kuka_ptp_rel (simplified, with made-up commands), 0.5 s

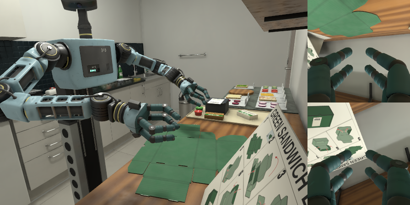R joints 35 58 -50 105 -11 -29 10, 648 -257 1057, 97 17 -20, -8 92 38, 24, tips 19 -20 131, 19 20 131, -19 20 131, -19 -20 131. L joints 45 57 -62 113 21 -41 -38, 595 163 1022, 82 -30 -49, 35 94 0, 23, tips 19 20 131, 19 -19 131, -19 -19 131, -19 20 131. Torso joints 770. Base. Camera 860 -671 1247, -52 81 -25, 85 53 -6

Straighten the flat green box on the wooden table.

R: PTP_REL {A1 25.32, A2 -6.15, A3 -22.28, A4 -15.58, A5 43.78, A6 -3.14, A7 -41.40}
R: GRIP(24.0)
L: PTP_REL {A1 14.01, A2 -16.39, A3 0.97, A4 -23.42, A5 23.22, A6 -36.86, A7 2.90}
L: GRIP(23.2)
